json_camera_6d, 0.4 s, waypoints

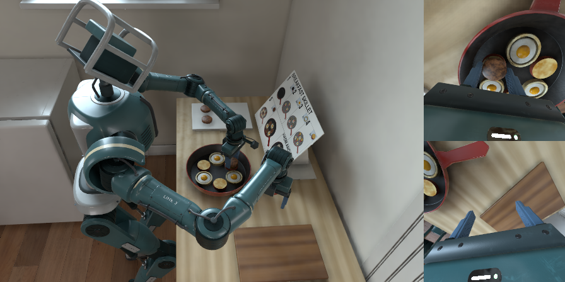R 196 199 1125, -2 70 71, 90 33 -30, 90. L 84 84 1382, -3 71 71, -59 56 -58, 51. Base. Camera 1068, 3 -71 -70
{"right": {"position": [0.196, 0.199, 1.125], "rotation": [0.442, -0.630, 0.639, 0.897, 0.327, -0.298], "gripper": 0.090}, "left": {"position": [0.084, 0.084, 1.382], "rotation": [0.807, 0.434, -0.400, -0.589, 0.559, -0.583], "gripper": 0.051}, "base": [0.000, 0.000, 0.000]}

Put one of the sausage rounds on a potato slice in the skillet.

{"right": {"position": [0.196, 0.199, 1.125], "rotation": [0.442, -0.629, 0.639, 0.897, 0.327, -0.298], "gripper": 0.090}, "left": {"position": [0.084, 0.089, 1.387], "rotation": [0.807, 0.433, -0.401, -0.589, 0.559, -0.583], "gripper": 0.062}, "base": [0.000, 0.000, 0.000]}
